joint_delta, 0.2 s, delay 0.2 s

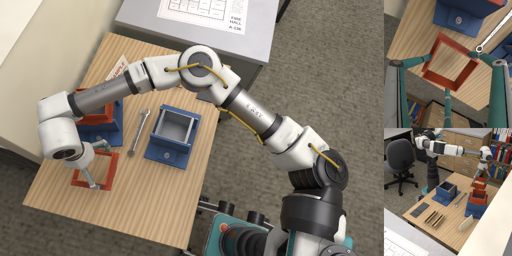R joints 110 23 -112 68 -73 79 31, 663 -69 119, 1 0 -100, -98 -19 -1, 109, tips 0 -53 199, 56 31 200, -57 32 200. Torso joints 264. Base. Camera 374 27 987, 2 -37 -93, -95 -31 10

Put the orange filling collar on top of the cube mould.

R576660489696493525560485t500513499i472491499m530491499 T499 B500500500
